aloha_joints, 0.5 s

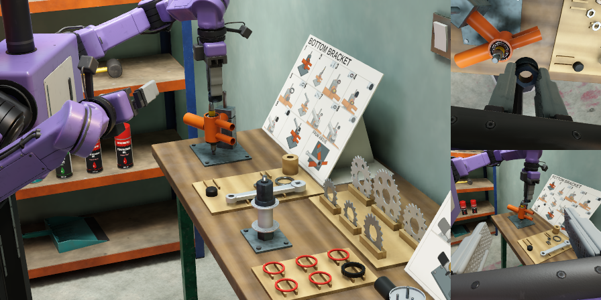R joints 145 111 62 116 9 -92 132, 362 -306 1215, 15 99 -7, 95 -13 29, 94. L joints 108 48 93 107 62 126 35, 461 170 1073, 1 -1 -100, 32 -95 1, 27. Torso joints 727. Camera 697 -1582 1645, -11 92 -38, 99 11 -4
[1.877, 0.841, 1.616, 1.868, 1.074, 2.195, 0.611, 0.29, 2.530, 1.937, 1.077, 2.031, 0.162, -1.598, 2.299, 1.00, 0.727]

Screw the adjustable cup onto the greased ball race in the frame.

[1.848, 0.986, 1.646, 1.956, 1.030, 2.248, 0.759, 0.00, 2.530, 1.938, 1.077, 2.031, 0.161, -1.599, 2.300, 1.00, 0.727]
